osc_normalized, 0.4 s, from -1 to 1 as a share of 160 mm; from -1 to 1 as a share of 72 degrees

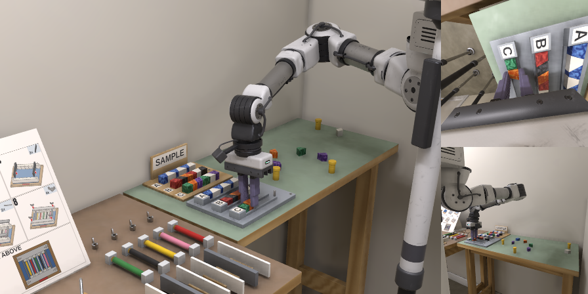R 477 318 38, -8 -1 -100, 96 26 -8, 19. Base. Camera -589 1162 701, 76 -54 -36, -57 -82 1

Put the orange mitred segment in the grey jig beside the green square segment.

[-0.023, 0.005, -0.014, 0.011, -0.050, 0.000, 0.76, 0.000, 0.000, 0.000]
